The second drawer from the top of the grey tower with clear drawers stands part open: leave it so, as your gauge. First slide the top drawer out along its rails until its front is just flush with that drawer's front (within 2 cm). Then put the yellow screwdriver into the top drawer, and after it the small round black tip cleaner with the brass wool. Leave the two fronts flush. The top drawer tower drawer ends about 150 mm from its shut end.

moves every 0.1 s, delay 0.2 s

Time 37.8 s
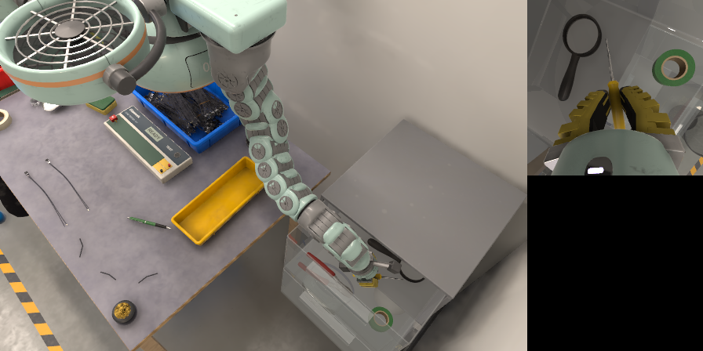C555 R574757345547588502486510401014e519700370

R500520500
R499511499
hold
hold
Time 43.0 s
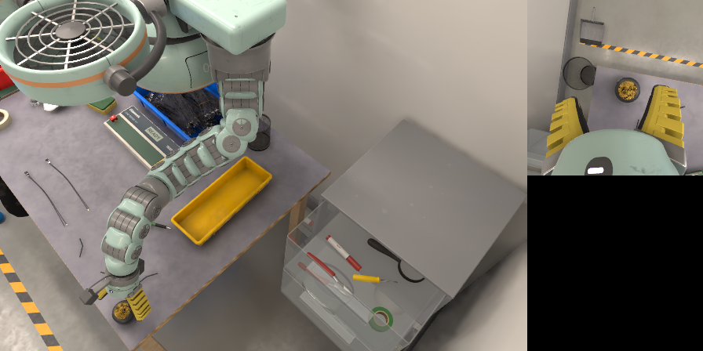C555 R417727315481591462410500545079e445683372

hold
hold
R500499500
R499501500
R496506500
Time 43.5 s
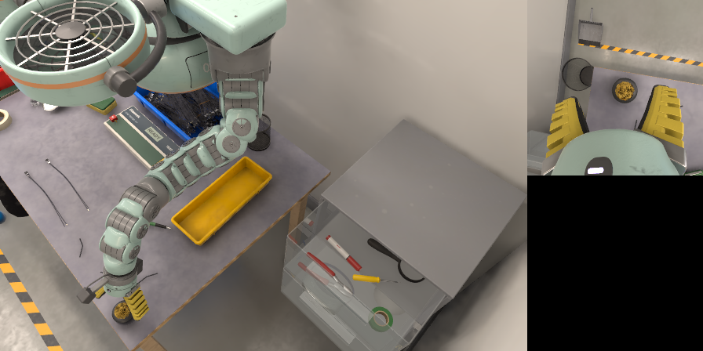C555 R417727316481591462411500546079e445683373

R494513500501499500500
R491520501501499499500
R490524500501498499500
R492525501
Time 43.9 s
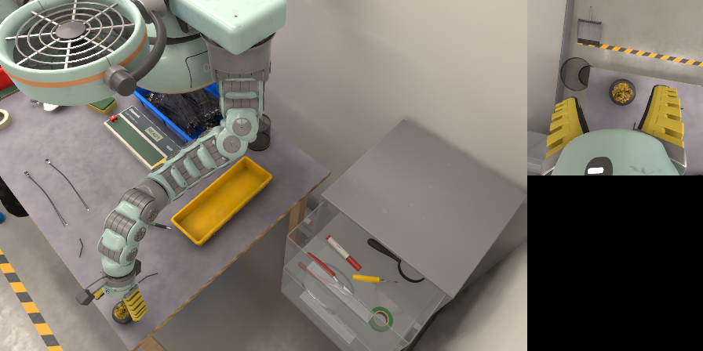C555 R415730316481591463411500545079e445684372

R495523501
R499520501
R499518500
R500515499
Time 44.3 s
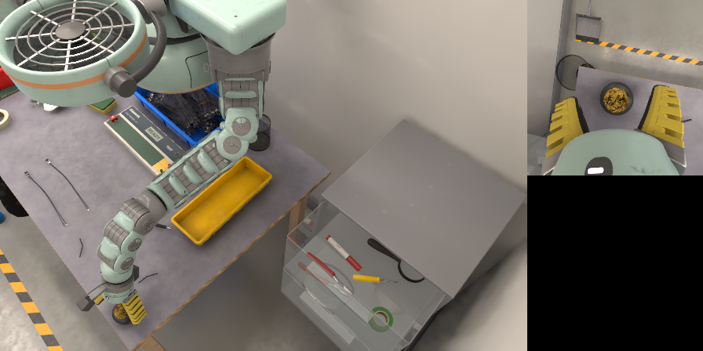C555 R412740316483591463410500544079e446687368

R500514500
R500509501
hold
hold
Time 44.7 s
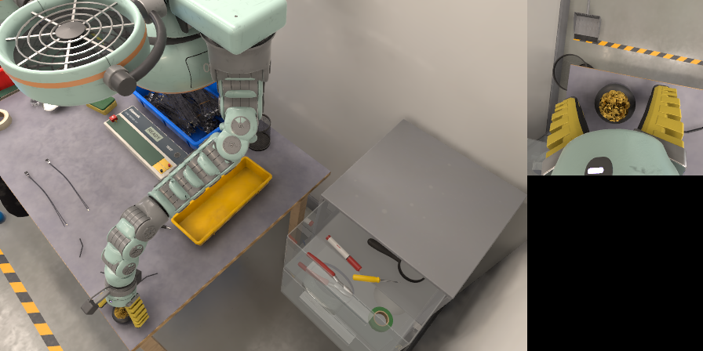C555 R412746316482591463410500544079e447690367

R500500500500500500466
R500500500
hold
hold
hold
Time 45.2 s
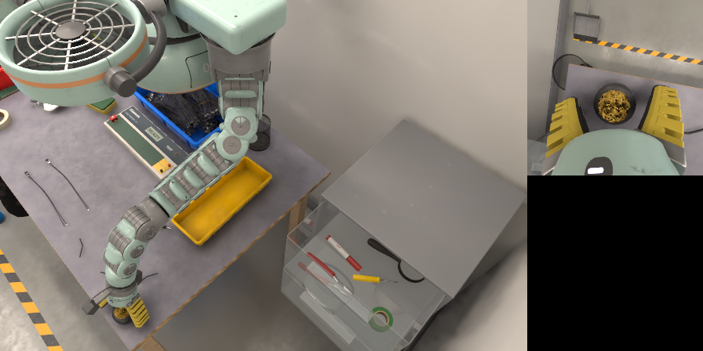C555 R412747316482591463410500544079e447690366

hold
hold
hold
hold
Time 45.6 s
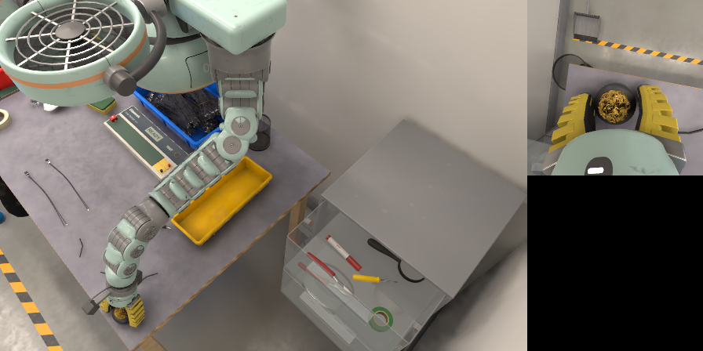C555 R412747316482591463410500544053e447690366

hold
R500499500
R500492500500500500492
R500484500
R499478499
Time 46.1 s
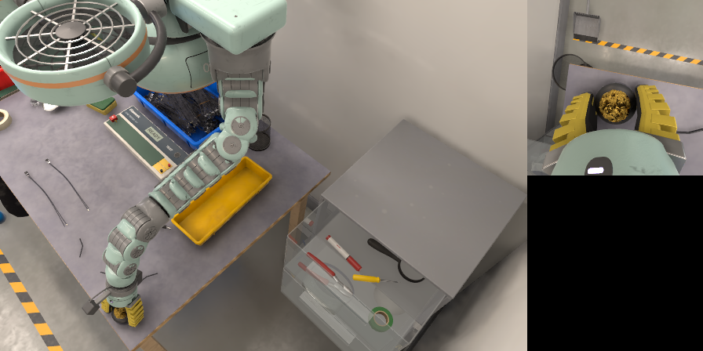C555 R412746316482591463410500544052e447690366

R499479499
R500486499
hold
hold
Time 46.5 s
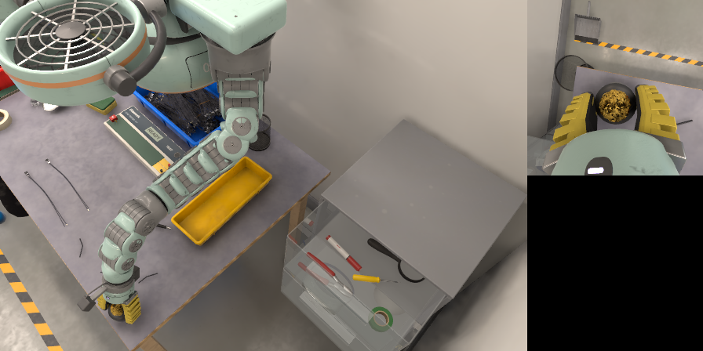C555 R412739316482591463410500544052e446687368

hold
hold
R507497496500498500500
R517495492500496500500
R531491486500494499500
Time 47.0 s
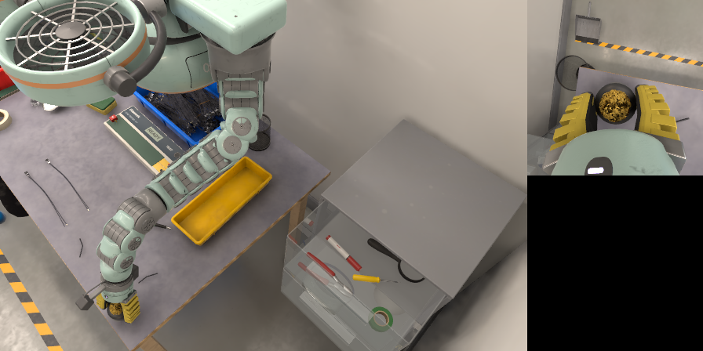C555 R412738316482591463410500544052e446687369

R542489484501492499500
R549487483501490499500
R553486482500489499500
R555487485500489499500
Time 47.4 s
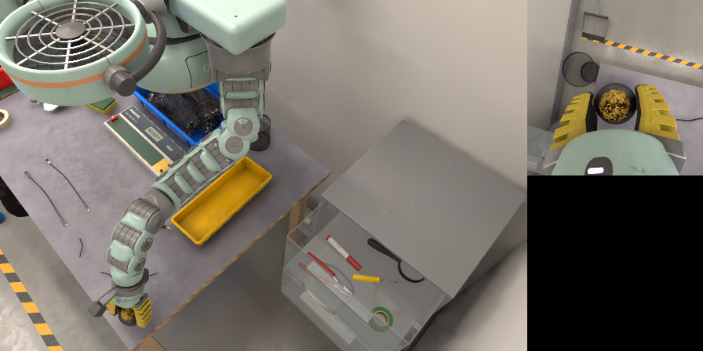C555 R422735312485591462407500537052e449687369

R556488487500489499500
R557488490500488499500
R557487492499488499500e520503493
R557488495500488499500
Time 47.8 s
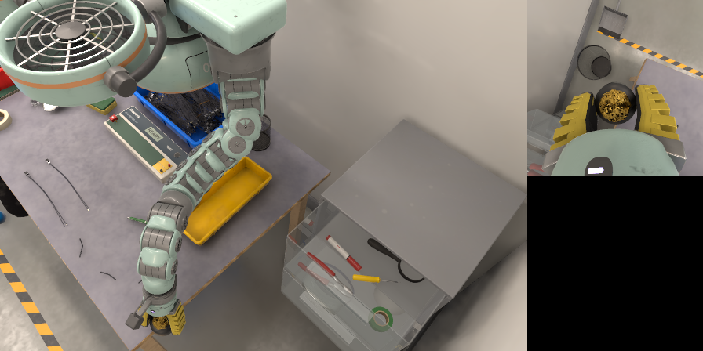C555 R444730306492592461403501523052e455687367

R557488497500488499500
R557489499500488500500
R557489502500488499500
R558489504499487499500
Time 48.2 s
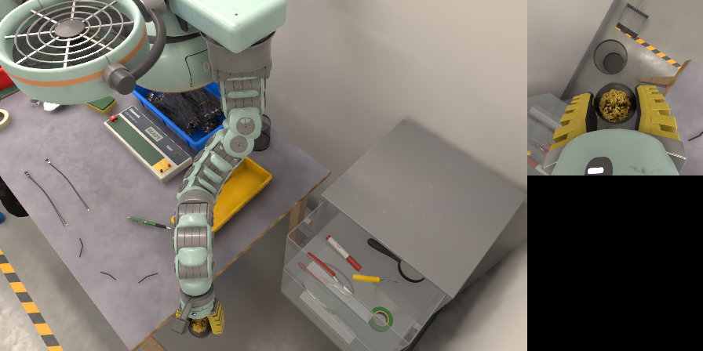C555 R467725303499591459400501506052e463688364

R557490506500487499500
R557491509500487500500
R556491510500488500500e524494496
R556492512500488499500e521490496
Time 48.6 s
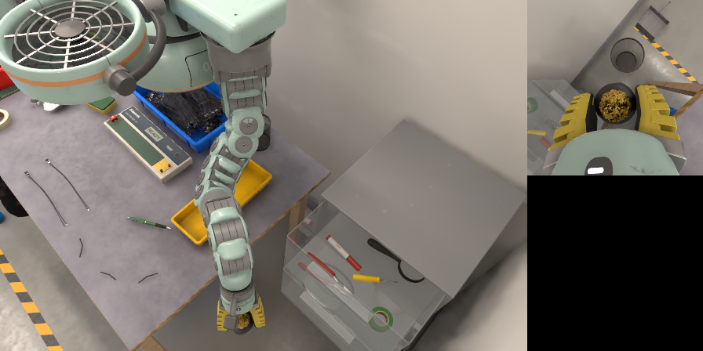C555 R490721305506591459401502489052e473688362

R555492514500488499500e520487496
R556492516500487499500e523489497
R556493517500487499500e526490497
R555493518500487499500e528491498
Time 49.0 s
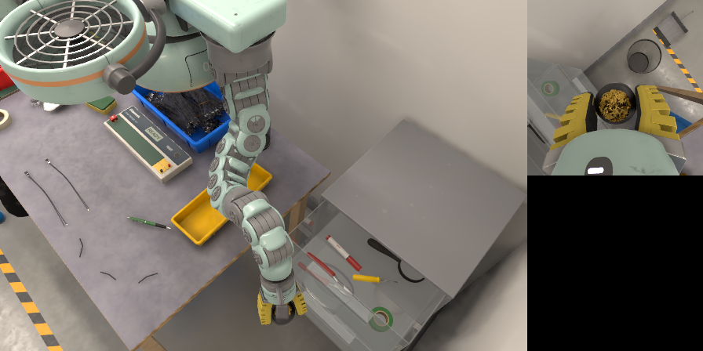C555 R513717309513591461404502472052e483685360

R554492519500487499500e530491499
R554492520500487499500
R554492521500488499500
R554492522499488499500
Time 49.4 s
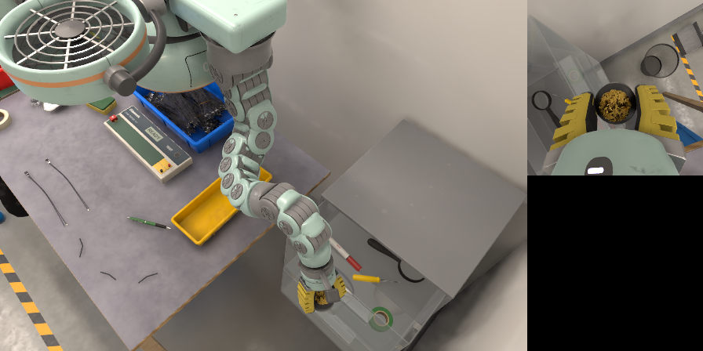C555 R535714317521591464411503455052e494681360

R552494522499488499500
R546504521500489499500
R537516518501492499500
R522531511
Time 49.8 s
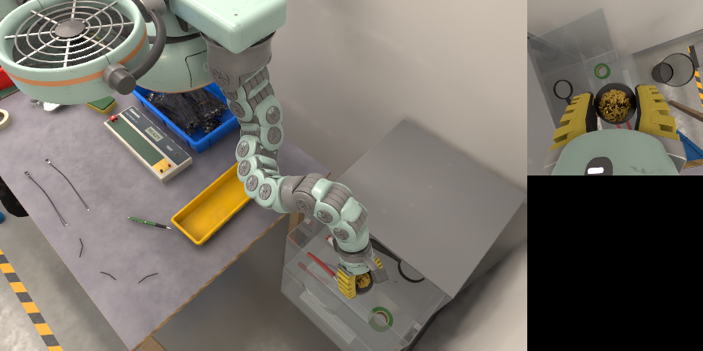C555 R557712325528590468420504441052e509680361

R510541505501499499500
R501547501
R500548500501501499500
R502547501501501498500
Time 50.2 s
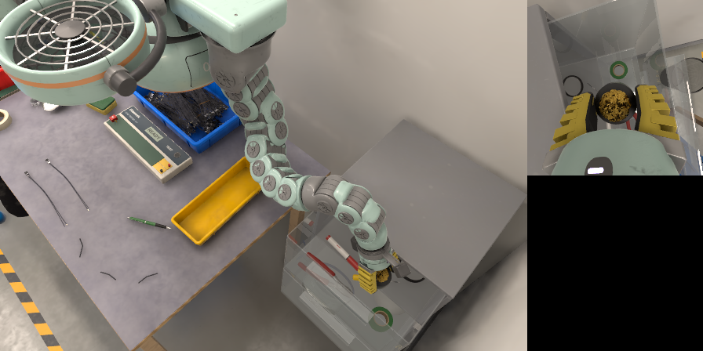C555 R568722330531591471424506435052e518686366

R505547503501501498500
R506547504501501499500
R507546506501501499500
R505540504501501499500
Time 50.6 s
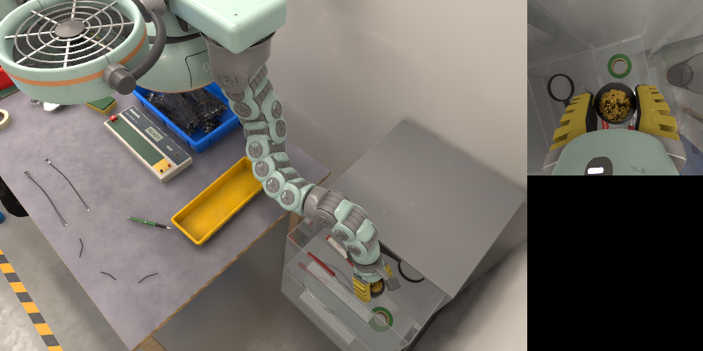C555 R570741331533591473424508435052e519695370

R503535503
R501528500
R500522500
R499517499
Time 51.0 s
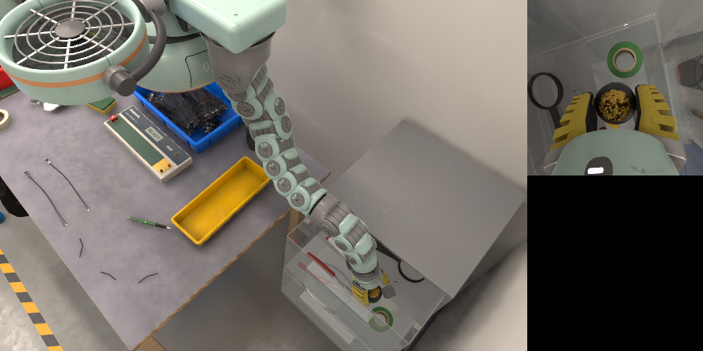C555 R572758333533591475424510436052e526700373

R498516499500501500500
R499510499
hold
hold
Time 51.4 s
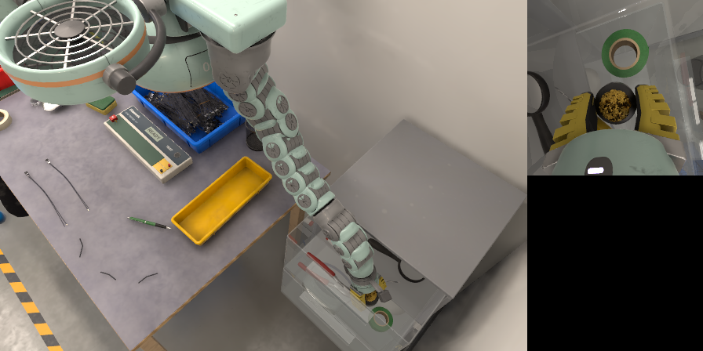C555 R573766333533591474424510436052e530701374

hold
R499500500
hold
hold
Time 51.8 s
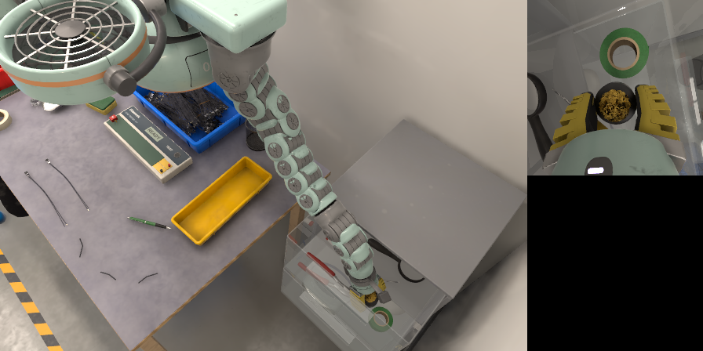C555 R573767333533591474423510436052e531701374

hold
R500501500500500500513
hold
hold
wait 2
